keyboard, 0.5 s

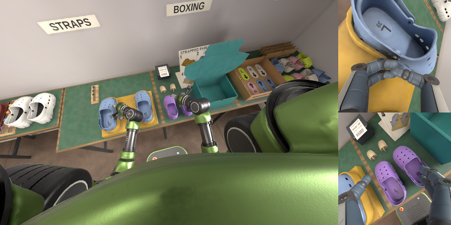R 77 658 390, -2 84 55, 94 21 -28, 105, tips 0 -62 145, 12 60 147, -12 60 147. L -371 737 315, -62 78 10, -50 -49 71, 0, tips 0 1 125, 12 -2 127, -12 -2 128. Base. Camera 1620, 0 92 40, 100 0 0

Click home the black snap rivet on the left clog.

R> d1 L> a7 f6 s2 thumb 0 15 12 index 0 -13 8 middle 0 -13 8 B 0 -1 -0.1
